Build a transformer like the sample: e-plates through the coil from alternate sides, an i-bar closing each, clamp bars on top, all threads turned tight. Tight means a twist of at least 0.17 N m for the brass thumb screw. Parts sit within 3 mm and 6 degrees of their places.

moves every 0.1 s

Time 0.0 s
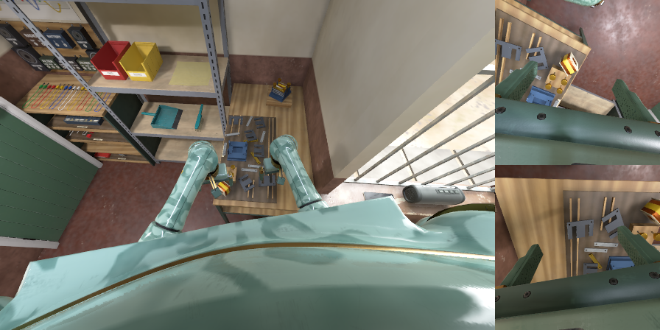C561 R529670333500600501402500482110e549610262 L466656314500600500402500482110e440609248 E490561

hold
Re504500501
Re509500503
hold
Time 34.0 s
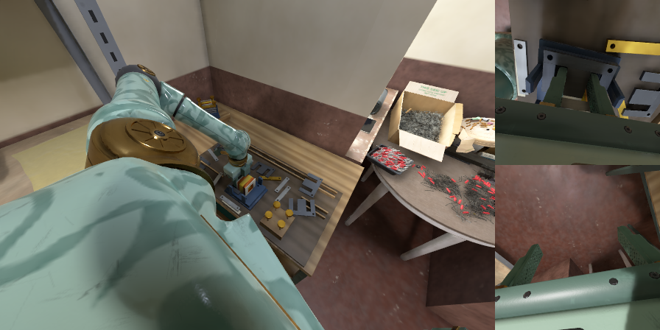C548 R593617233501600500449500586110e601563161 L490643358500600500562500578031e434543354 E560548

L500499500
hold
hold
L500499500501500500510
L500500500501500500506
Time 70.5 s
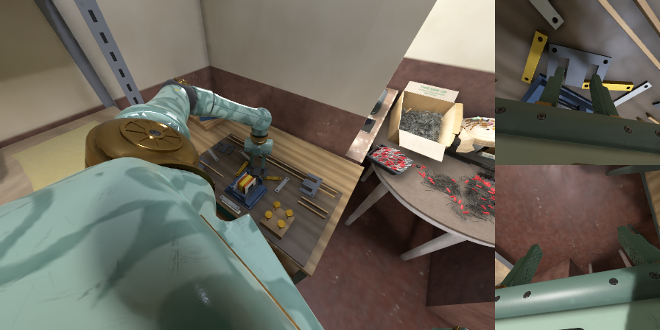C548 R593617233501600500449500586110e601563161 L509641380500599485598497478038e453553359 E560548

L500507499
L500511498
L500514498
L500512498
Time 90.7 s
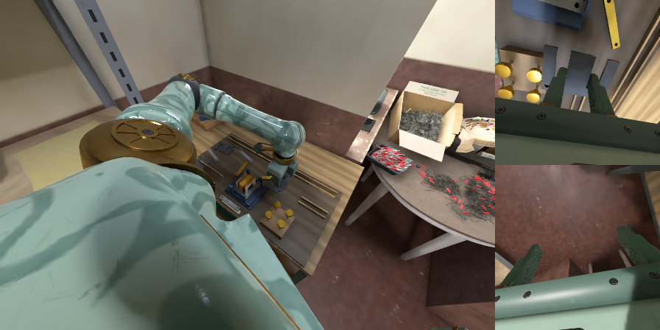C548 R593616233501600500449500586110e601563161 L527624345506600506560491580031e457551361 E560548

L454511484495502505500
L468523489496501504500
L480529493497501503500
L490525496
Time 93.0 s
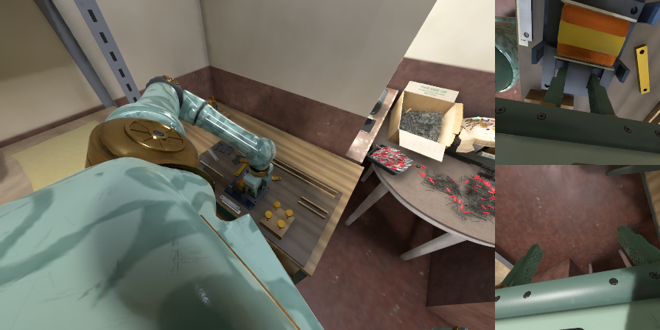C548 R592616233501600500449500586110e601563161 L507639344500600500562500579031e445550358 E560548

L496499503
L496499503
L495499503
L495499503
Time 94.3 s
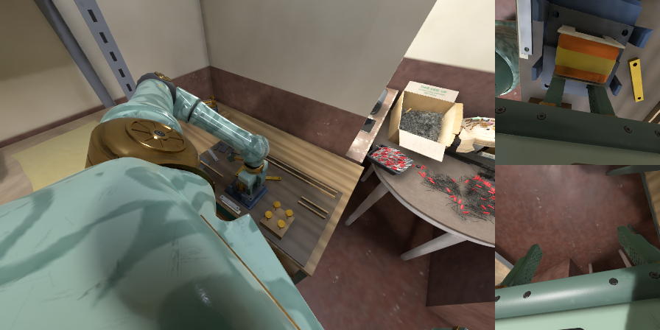C548 R593616233501600500449500586110e601563161 L503639347500600501562499579033e442548357 E560548

hold
hold
L500496499
L500491500
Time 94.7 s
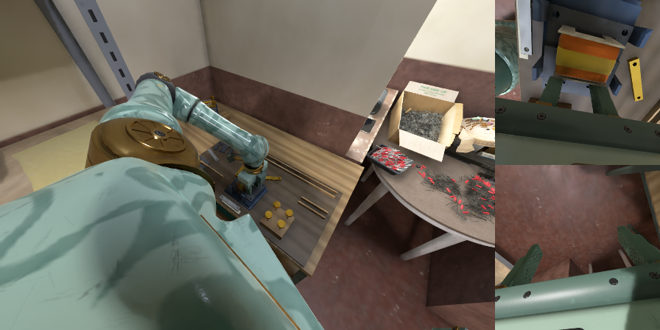C548 R593616233501600500449500586110e601563161 L503639347501600501562499579037e441548357 E560548

L502491498500500501500
L506495495
L511499491500500501500
L516500487500500502500
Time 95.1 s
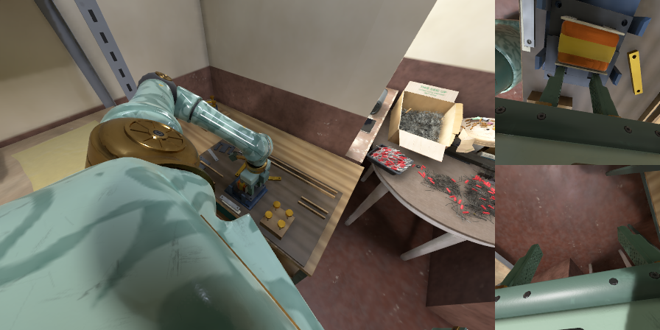C548 R593616233501600500449500586110e601563161 L506636345500600501562499579037e443549358 E560548

L517499486501500502500e522508505
L513499489
L508503493
L503511497
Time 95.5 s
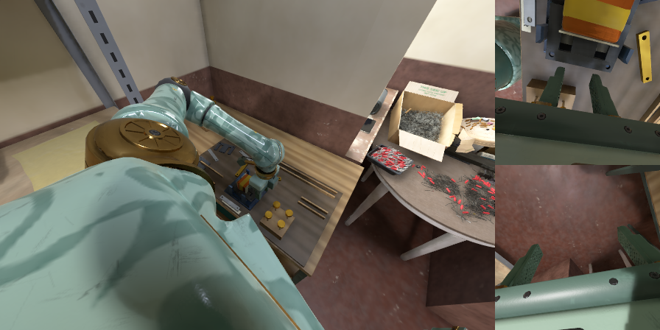C548 R593617233501600500449500586110e601564161 L512637340498600502562500579037e451552359 E560548

L499511500
L497505501
L495501503
L492500506
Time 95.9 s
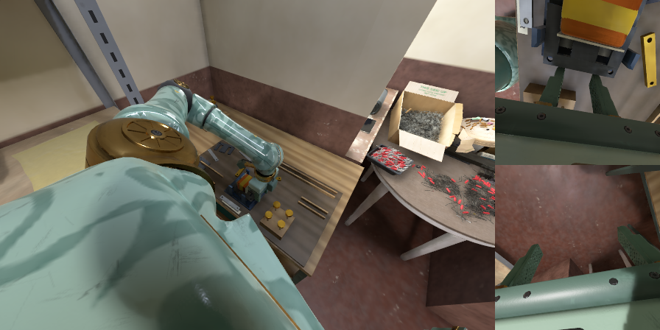C548 R593617233501600500449500586110e601564161 L511640341498600502562500579037e451553359 E560548

L490499508
L490499508
L492499506
L494500505
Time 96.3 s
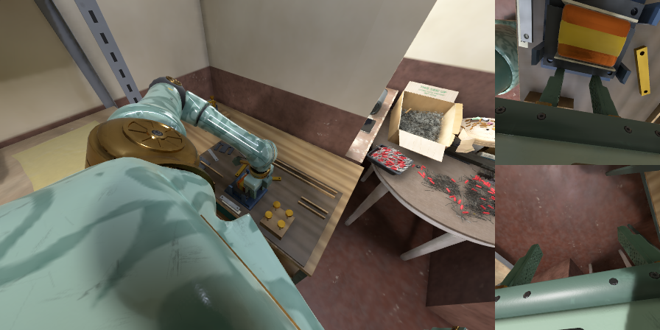C548 R593617233501600500449500586110e601564161 L507640344498600502562500579037e447551358 E560548

L496500503
hold
hold
L502494503500496501500
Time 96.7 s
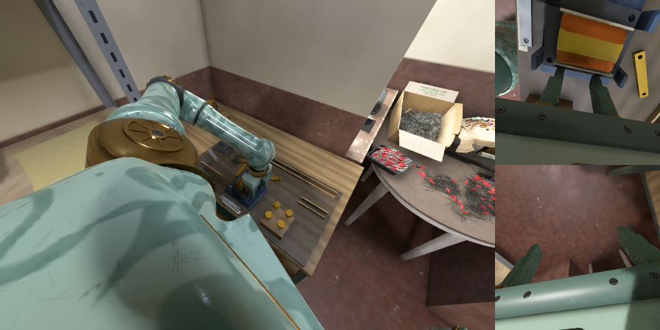C548 R593617233501600500449500586110e601564161 L506640345498600502562500579037e446550358 E560548

L505487507500490500500
L506477512500482499500
L505469516500474499540
L499466516499466499540
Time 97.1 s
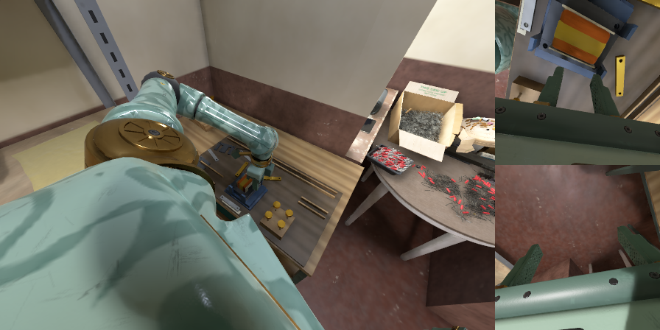C548 R593617233501600500449500586110e601564161 L508631350498600501539499592055e444547358 E560548

L491467513499459499540
L481474504500456499525
L473484494500455498500
L464498482500455498500
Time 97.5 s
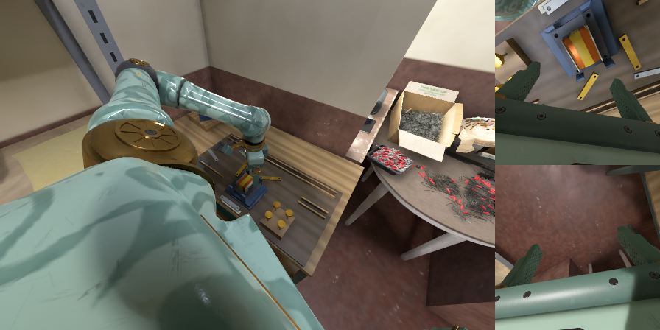C548 R593617233501600500449500586110e601564161 L502620352500600500483500599102e433540354 E560548

L458511474500457498500e469485482
L458524470500463499500e474491484
L462534470500471499500e486494491
L471538476500480499500e499502499
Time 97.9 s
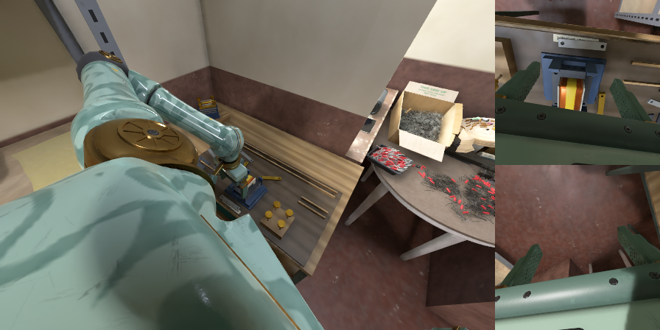C548 R593616233501600500449500586110e601563161 L485627341502600502429500571102e423535348 E560548

L480536483500488500500
L490527491500494500500
L497517497
L500508500
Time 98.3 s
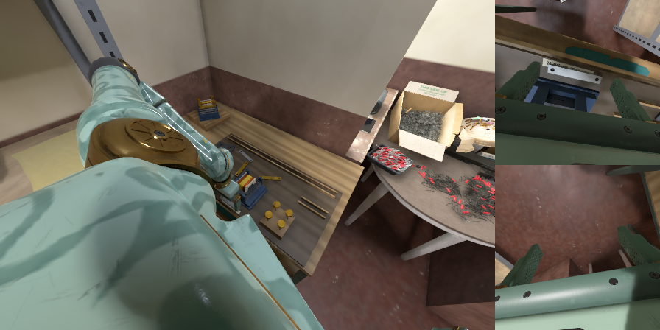C548 R593616233501600500449500586110e601563161 L478642335502600503419500558102e426538350 E560548

L500502500
hold
hold
L500503500500501500500
L500507500
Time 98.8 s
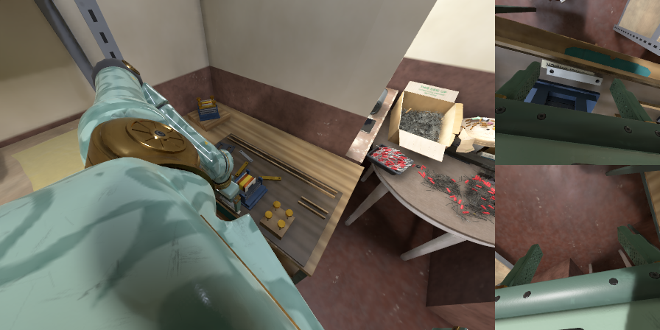C548 R593616233501600500449500586110e601563161 L478643335502600503419500559102e427539351 E560548

L501512500
L501515500500501500500
L500513500
L499509500
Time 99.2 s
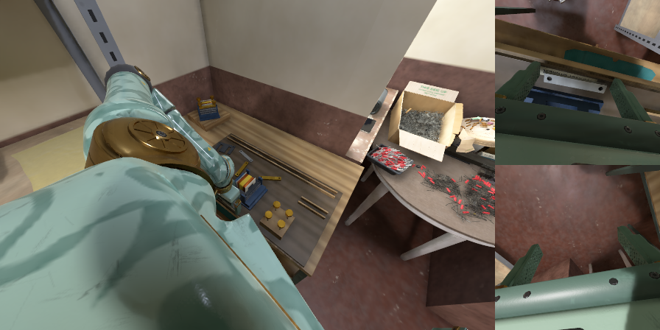C548 R592616233501600500449500586110e601563161 L478649335502600502420500559102e430542352 E560548

hold
L500501500500500500460
L500500500500500500460
L500499500500500500460
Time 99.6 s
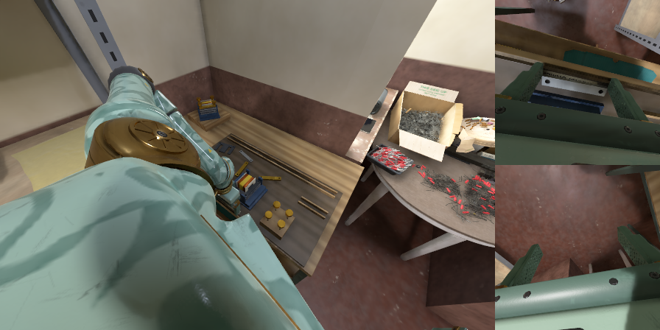C548 R593616233501600500449500586110e601563161 L478650335502600502420500560095e431543353 E560548

L500499500500500500490
L500498500500500500490
L500492500500500500490
L500484500
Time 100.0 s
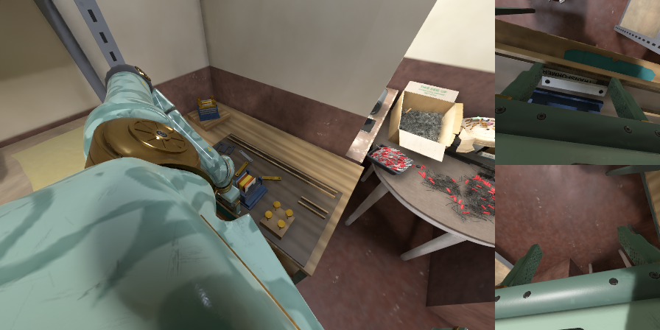C548 R592616233501600500449500586110e601563161 L478647335502600502420500560095e430542352 E560548

L500471500
L501460501
L504456507501504500500
L509458516501509501500
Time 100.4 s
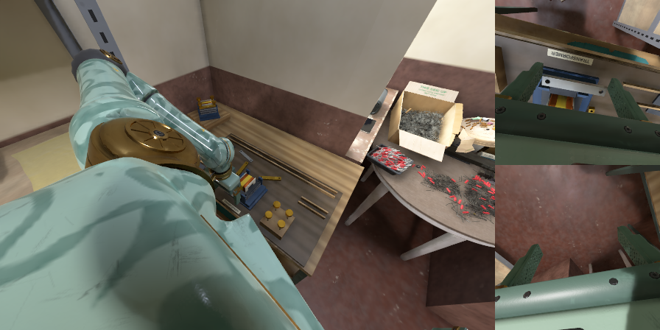C548 R593616233501600500449500586110e601563161 L479630338502600503422500563095e422534347 E560548

L516469529500517501500
L522480540500525500500e502505502
L524490546500534500500
L522497546501541500500
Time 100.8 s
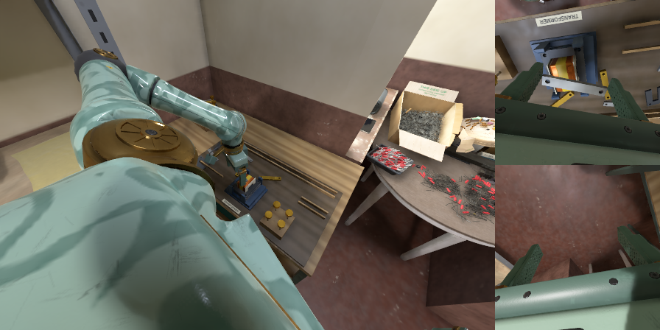C548 R593616233501600500449500586110e601563161 L489623355503600501457500590095e423534348 E560548

L515500539501544500500
L507500530501545500500
L497499519501545500500
L490500508501543500500
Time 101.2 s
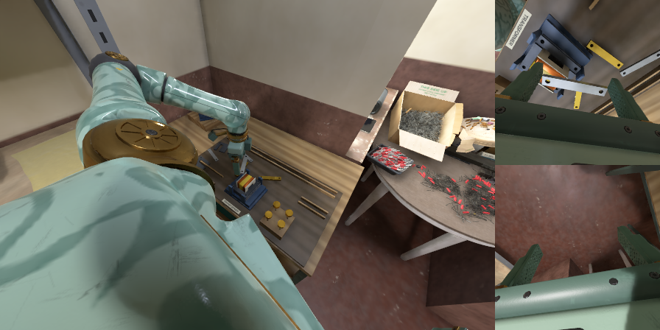C548 R592616233501600500449500586110e601563161 L491623366503600499516500599095e426536350 E560548

L485506499500537500500
L483514493500530500500
L486524492500520500500
L490530493500512500500
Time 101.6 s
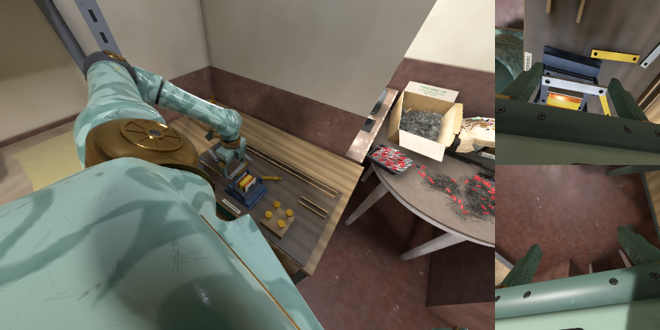C548 R593616233501600500449500586110e601563161 L484631364503600498559500581095e425535349 E560548

L495526496500506500500
L498517498
L500508499
hold
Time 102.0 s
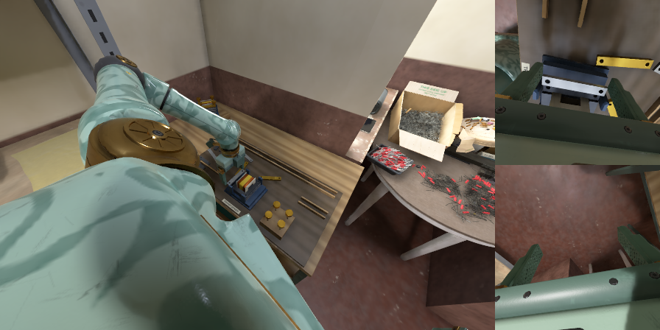C548 R593616233501600500449500586110e601563161 L483638363503600498562500579095e427538351 E560548

hold
hold
L501500499500500499500
L502501497499501499500
L503501496
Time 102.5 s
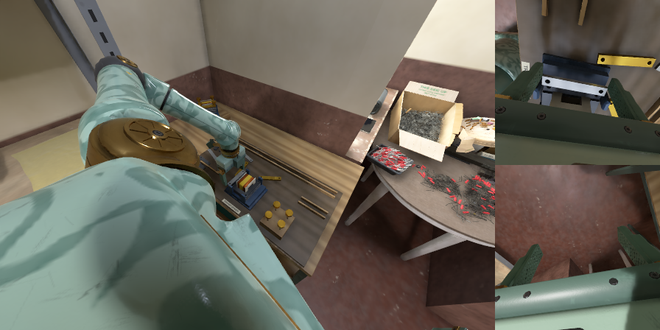C548 R593616233501600500449500586110e601563161 L484638363503600498562500578095e428538351 E560548

L505501496
L506500496
L505500496
L503501497
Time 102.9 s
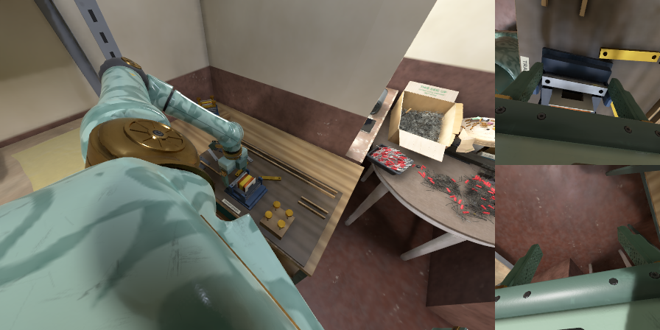C548 R593616233501600500449500586110e601563161 L486639361503600497562500578095e429539352 E560548

L501502498
hold
L500500500500500500510
L500500500500500500508
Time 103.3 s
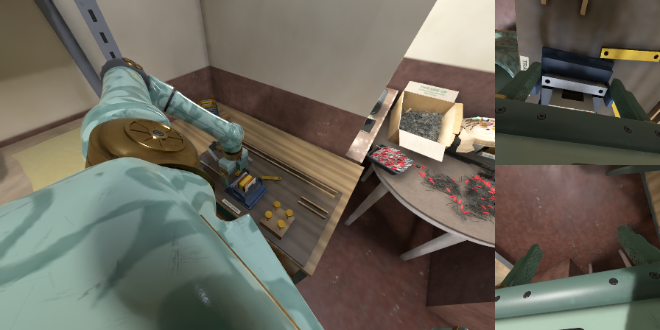C548 R593616233501600500449500586110e601563161 L486639361503600497562500578103e429539352 E560548

hold
hold
L499500500
L496501502501499500500
L494502504502499501500
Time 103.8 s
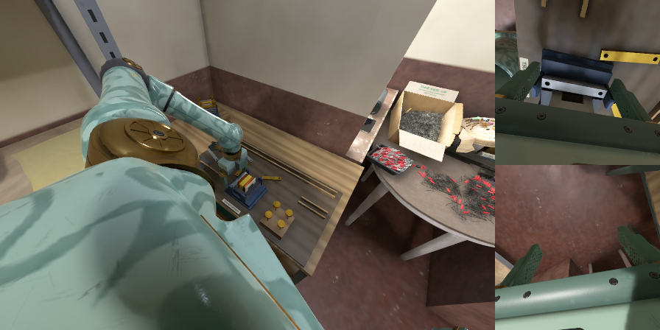C548 R593616233501600500449500586110e601563161 L485640362503600498562500579103e429539352 E560548

L496501503
hold
L499499500500500500460
L500499500500500500460
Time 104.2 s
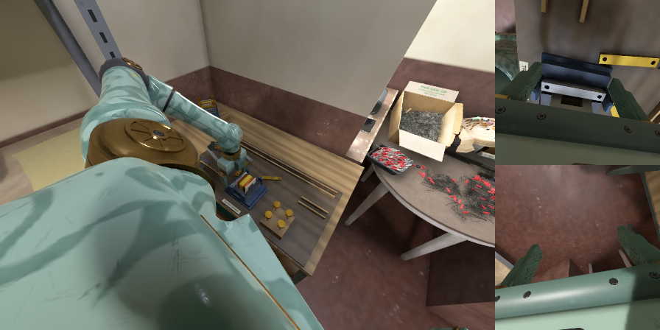C548 R593616233501600500449500586110e601563161 L485640362502600499562499579082e429539352 E560548

L500500500500500500462
hold
hold
L501499499
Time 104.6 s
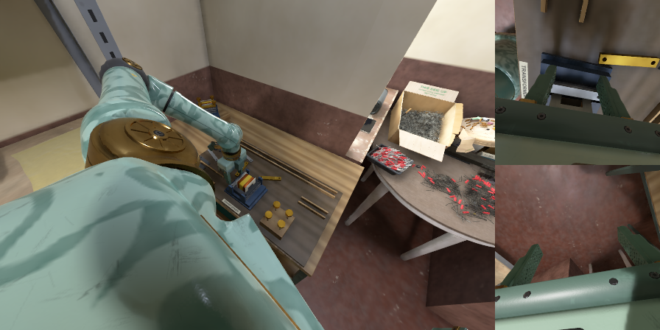C548 R593616233501600500449500586110e601563161 L485640362502600499562499579060e429539352 E560548

L502499498
L503500497
L504500496
L503500497
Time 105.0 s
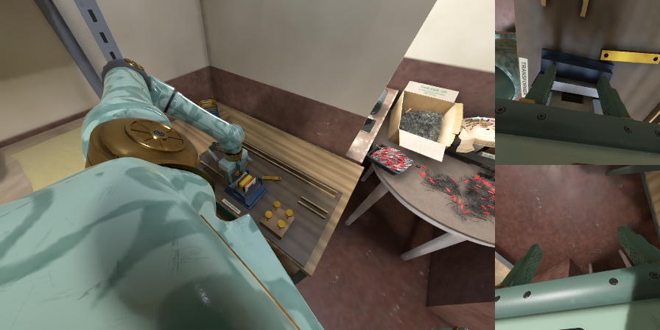C548 R593616233501600500449500586110e601563161 L486640361502600499562499579060e430539352 E560548

L502499498
hold
L501500499
hold
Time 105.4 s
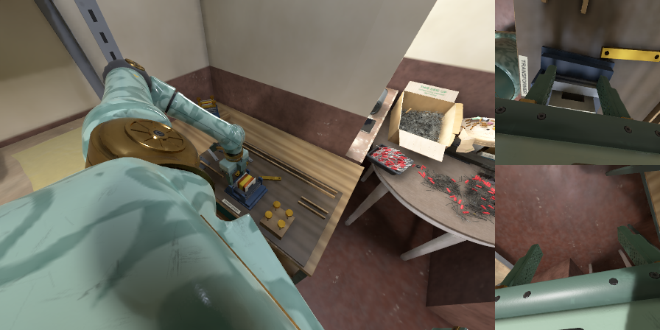C548 R593616233501600500449500586110e601563161 L487640361502600499562499579060e430540353 E560548

hold
L493494504500500501500
L485489509501499502500
L474487515502499503500e482489490
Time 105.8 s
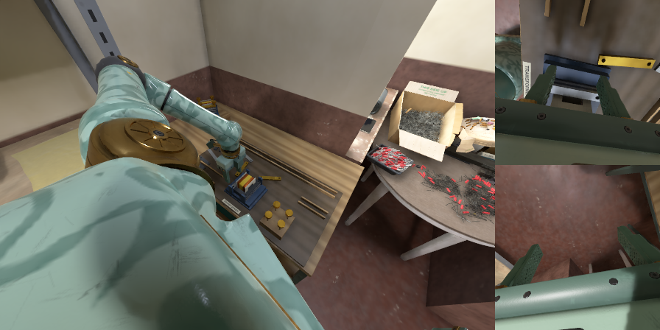C548 R592616233501600500449500586110e601563161 L482637363500600500561500579060e428538351 E560548

L464488520503499504540e480489487
L456493525504498505540
L452498527505497506538
L450499528505497507500
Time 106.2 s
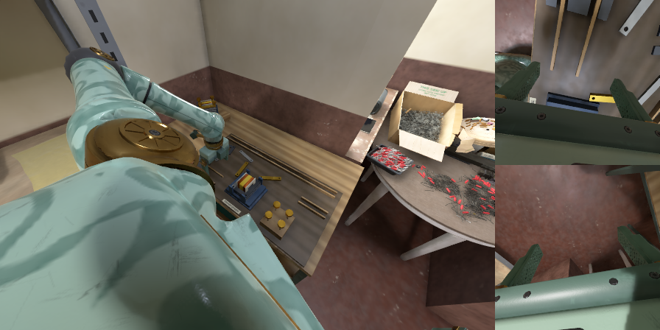C548 R593617233501600500449500586110e601563161 L463635374492600506559500581103e420533346 E560548

L451500528505498507500
L455505525504498506500
L462510520503498505500e497504498
L474512514503499504500e502506502
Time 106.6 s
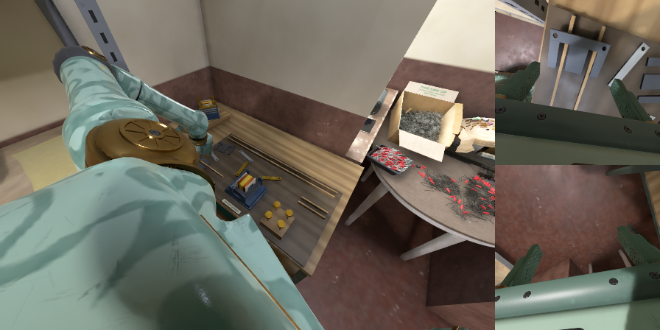C548 R593617233501600500449500586110e601564161 L446637384485598510556500583103e418532344 E560548

L485512508e503504503
L493507504501500501500e502503502
hold
L500500499
